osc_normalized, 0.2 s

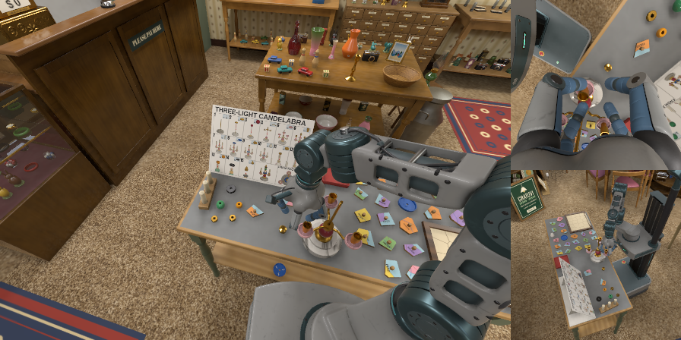R 350 94 208, 0 0 -100, 97 -23 0, 49, tips 0 -34 158, 34 0 157, 0 34 157, -34 0 158. Base. Head 8 50. Camera 15 173 788, 64 9 -77, 14 -99 0

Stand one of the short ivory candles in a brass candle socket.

[0.081, 0.264, -0.026, -0.002, 0.002, 0.196, 0.38, 0.000, 0.000, 0.000, 0.000, 0.000, 0.000, 0.000, 0.000, 0.000, 0.000, 0.000, 0.000, 0.000, 0.000, 0.000, 0.000, 0.000]
